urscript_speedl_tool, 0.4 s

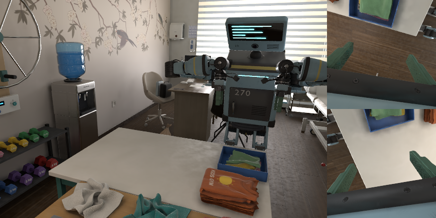R 307 324 1237, -3 98 -20, -35 -20 -91, 110. L 576 325 1133, -10 98 -17, 34 19 92, 110. Base. Camera 1420, 0 28 96, 100 -2 0

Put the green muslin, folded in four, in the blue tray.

speedl(in_tool([-0.014, -0.009, -0.030, -0.03, 0.01, 0.00]), a=5) # right
rq_move(0) # right
speedl(in_tool([0.000, 0.009, -0.031, 0.02, -0.01, 0.00]), a=5) # left
rq_move(0) # left
set_base([0.000, 0.000, 0.000])
